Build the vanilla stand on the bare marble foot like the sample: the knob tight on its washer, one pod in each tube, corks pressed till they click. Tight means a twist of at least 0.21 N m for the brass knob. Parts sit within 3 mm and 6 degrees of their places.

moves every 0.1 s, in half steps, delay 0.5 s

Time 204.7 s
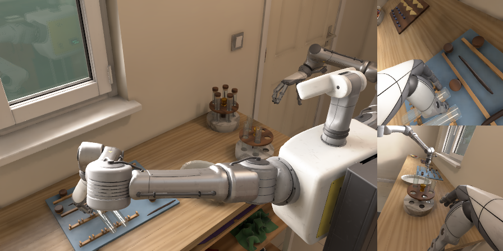C533 R618694601488593465403482484104t509490633i525612635m506613635r489613631e705650561 L417730474532591525572459557019t514474634i516425635m507453580r489456571e457639400

Lt501497500i500503500
Lt501495500i500505500
Li500505500
Lt501496500i500505500
Lt500496500i500505500
Lt500498499i500503499
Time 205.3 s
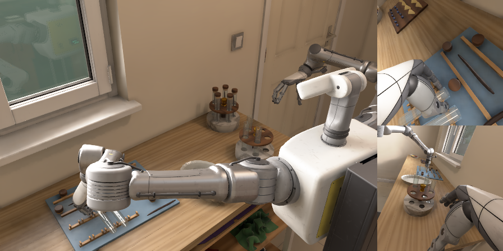C533 R618694601488593465403482484104t509490633i525612635m506613635r489613631e705650561 L417731474532591525572460556017t515473634i516426635m507453580r489456571e457639400

Lt500494499i501507498m500500497r500500498
Lt500494498r500500497
Lt500493498i501508498m500500496r500500497
Lt501493498m500500497r500500497
